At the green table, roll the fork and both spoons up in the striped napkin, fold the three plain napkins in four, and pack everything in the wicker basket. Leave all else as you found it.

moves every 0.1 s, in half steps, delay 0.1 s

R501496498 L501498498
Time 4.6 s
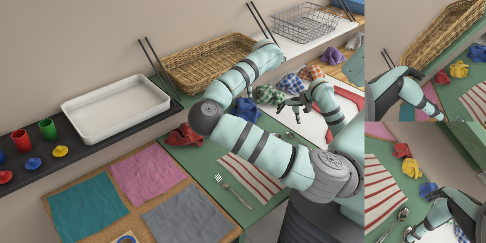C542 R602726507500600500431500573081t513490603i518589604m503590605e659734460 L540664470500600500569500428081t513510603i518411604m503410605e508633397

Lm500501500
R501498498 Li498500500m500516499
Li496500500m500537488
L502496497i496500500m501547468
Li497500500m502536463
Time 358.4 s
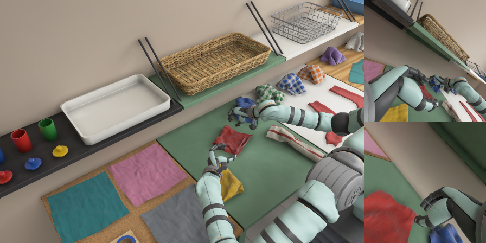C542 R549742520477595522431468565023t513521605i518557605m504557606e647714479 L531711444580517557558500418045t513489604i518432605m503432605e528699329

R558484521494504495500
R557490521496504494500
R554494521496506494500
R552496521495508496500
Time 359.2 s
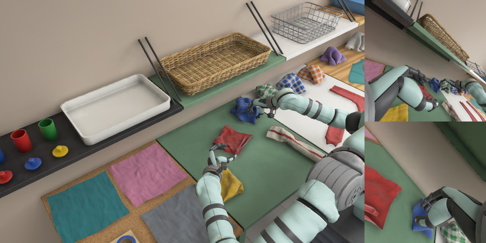C542 R574739530486598515436479574023t513521605i518557605m504557606e664718483 L531711444580517557558500418045t513489604i518432605m503432605e529699329

R553500523495510496500
R551500522495510496500e529500509
R546500520495508497500
R540500519496506498500
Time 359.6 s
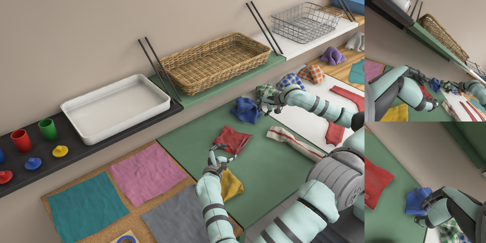C542 R584740534490599513440484579023t513521605i518557605m504557606e669718484 L531711444580517557558500418045t513489604i518432605m503432605e528699329

R529500514497504496500
R519500507499504497500
R510498503
hold
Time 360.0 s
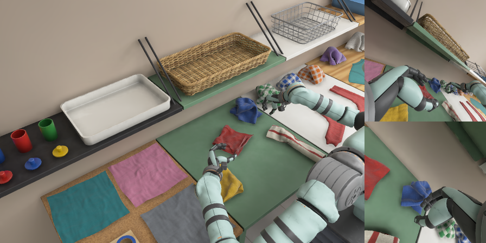C542 R589741537492599511443486581023t513521605i518557605m504557606e672718485 L531711444580517557558500418045t513489604i518432605m503432605e528699329

hold
R503498504t500499500i500502500m500501500
R505502509498500499500
R507506517496500498500i500501500
R509512522496500498500
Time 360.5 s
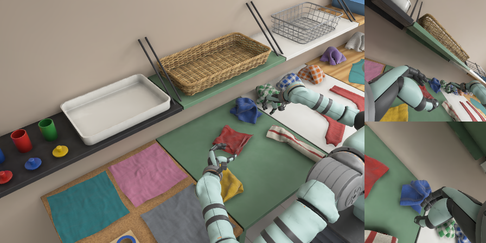C542 R590742539493599510443488581025t513521605i518558605m504558606e673717486 L531711444580517557558500418045t513489604i518432605m503432605e528699329

R509516527496500498500
R508518530495500497500
R506518529495500496500
R504518529497500496500
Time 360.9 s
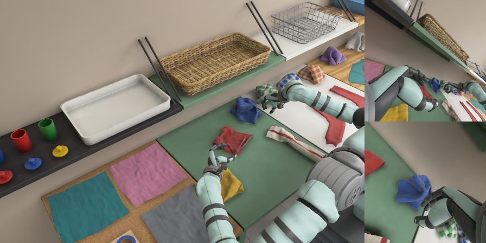C542 R591746544495600507442491581025t513521605i518558605m504558606e672716488 L531711444580517557558500418045t513489604i518432605m503432605e528699329

R500518527496500498500
R499520526495500497500
R493520523495500497500
R492522521497500496500
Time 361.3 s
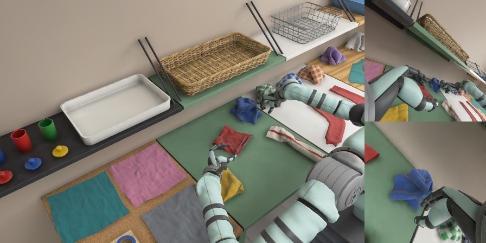C542 R590751551497600503442496581025t513521605i518558605m504558606e669713491 L531711444580517557558500418045t513489604i518432605m503432605e528699329

R490522520499500497500
R489522519498500499500
R488520516498500499500
R489516514498500499500
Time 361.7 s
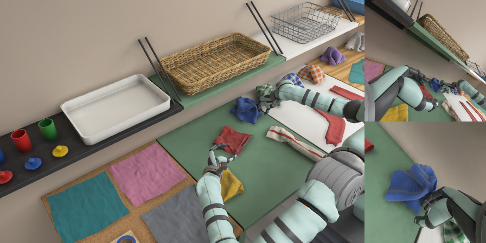C542 R588757555499600501442499581025t513521605i518558605m504558606e663709492 L531711444580517557558500418045t513489604i518432605m503432605e528699329

R493512510498500499500
R497506505
hold
hold
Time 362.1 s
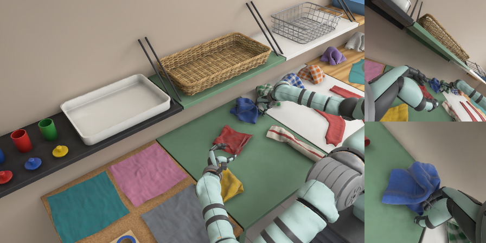C542 R586759557500600500442500582025t513521605i518558605m504558606e658707493 L531711444580517557558500418045t513489604i518432605m503432605e528699329

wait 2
R503500499
R503502499
R503502499
R503502499
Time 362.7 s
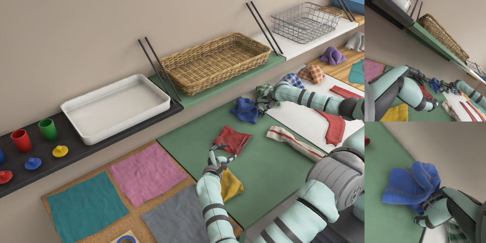C542 R586760557500600500442500582025t513521605i518558605m504558606e658707493 L531711444580517557558500418045t513489604i518432605m503432605e528699329

R503504499
hold
Ri500501500
hold
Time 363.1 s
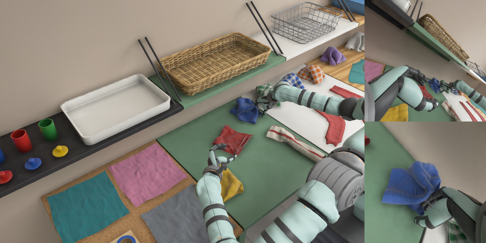C542 R586760557500600500442500581025t513520605i518558605m504558605e658707493 L531711444580517557558500418045t513489604i518432605m503432605e528699329

Rm500501499
Rt500500499
Rm500501500
hold
Rt500502500i500499501m500499501
Rt500504500i500497500m500496500
R503502499i500496500m500495500
R502504501t500503501i500495500m500495500
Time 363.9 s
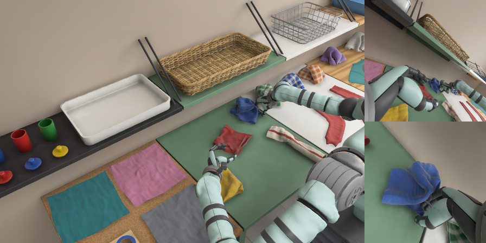C542 R586760557499600500442499581020t513523604i518555605m504556605e657707493 L531711444580517557558500418045t513489604i518432605m503432605e528699329

Rt500503500m500495500
R503504499t500503500i500496500m500495500
R503504499t500505500i500495500m500495500
R502504501m500495500
